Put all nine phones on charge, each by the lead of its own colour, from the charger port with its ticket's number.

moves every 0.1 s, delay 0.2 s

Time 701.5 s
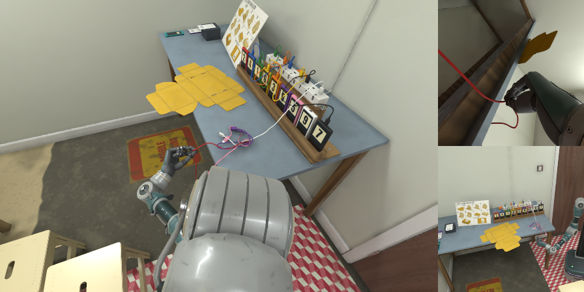C549 R476652378590469531467500594000t513542624i522548624m507550626r490543556l478541551e494637283 E420549

hold
hold
hold
hold
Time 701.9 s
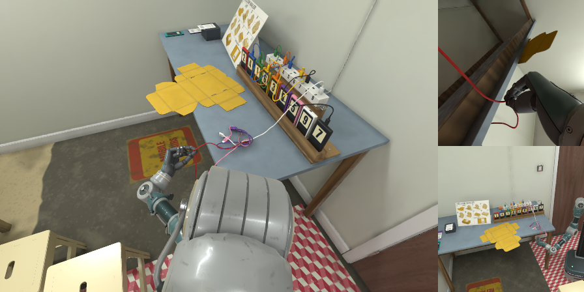C549 R476652378590469531467500594000t513542624i522548624m507550626r490543556l478541551e494637283 E420549

hold
hold
hold
hold
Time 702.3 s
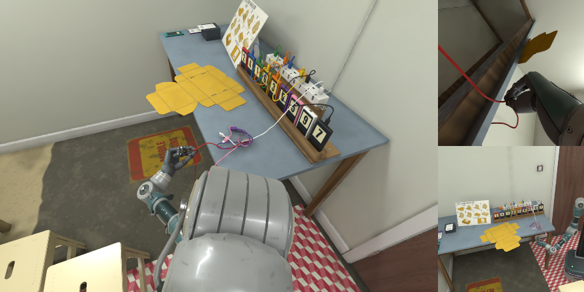C549 R476652378590469531467500594000t513542624i522548624m507550626r490543556l478541551e494637283 E420549

hold
hold
hold
R501496499
R501491499e499492501
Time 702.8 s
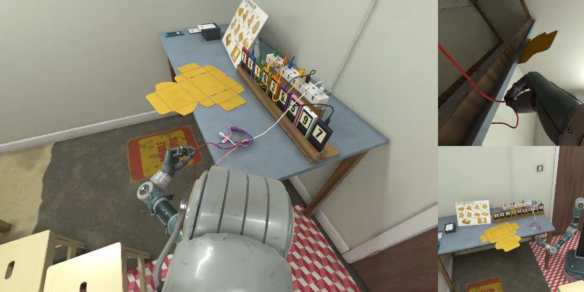C549 R476652378590469531467500594000t513542624i522548624m507550626r490543556l478541551e494637283 E420549

R501486499e498485501
R500481499e498479502
R500477499e500479501
R501473499e501479500
